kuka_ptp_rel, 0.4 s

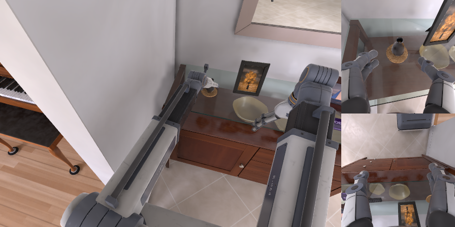R joints 10 108 61 0 -108 -100, 502 -247 1083, 0 0 -100, 0 100 0, 126, tips 0 -75 146, 12 74 147, -12 74 147. L joints -9 87 164 5 -38 88, 806 39 987, 73 -17 -66, -17 -98 6, 88, tips 0 53 146, 12 -52 147, -12 -52 147. Torso joints 670. Camera 35 21 1636, 61 18 -77, 28 -96 0

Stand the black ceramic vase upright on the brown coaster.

L: PTP_REL {A1 0.06, A2 0.29, A3 -3.6, A4 0.04, A5 -0.29, A6 -0.06}
L: GRIP(88.2)
